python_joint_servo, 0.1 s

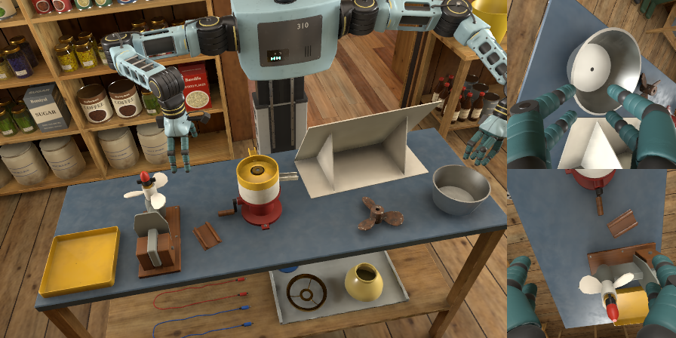R joints 85 91 -81 125 -87 93 -136, 363 -360 1077, 1 1 -100, 99 -16 1, 112, tips 18 -76 125, 19 76 125, -19 76 125, -19 -76 125. L joints 76 84 -99 73 -52 63 -90, 453 496 954, 24 -43 -87, 37 -78 50, 36, tips 19 26 131, 19 -26 131, -19 -26 131, -19 26 131. Torso joints 786. Base. Camera 1227 -234 1783, -73 5 -68, 14 99 -8
right.servo_j([1.491, 1.589, -1.408, 2.188, -1.520, 1.626, -2.379])
right.gripper.move(0.112)
right.move_thumb(0.018, -0.076, 0.125)
right.move_index(0.019, 0.076, 0.125)
right.move_middle(-0.019, 0.076, 0.125)
right.move_ring(-0.019, -0.076, 0.125)
left.servo_j([1.334, 1.459, -1.723, 1.268, -0.914, 1.097, -1.566])
left.gripper.move(0.036)
left.move_thumb(0.019, 0.026, 0.131)
left.move_index(0.019, -0.026, 0.131)
left.move_middle(-0.019, -0.026, 0.131)
left.move_ring(-0.019, 0.026, 0.131)
torso.move(0.786)
base.move(0.000, 0.000, 0.000)

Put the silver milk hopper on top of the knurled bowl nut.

right.servo_j([1.479, 1.754, -1.381, 2.082, -1.509, 1.647, -2.307])
right.move_index(0.019, 0.076, 0.124)
right.move_middle(-0.019, 0.076, 0.124)
left.servo_j([1.293, 1.408, -1.731, 1.149, -0.827, 1.095, -1.594])
left.move_thumb(0.019, 0.025, 0.131)
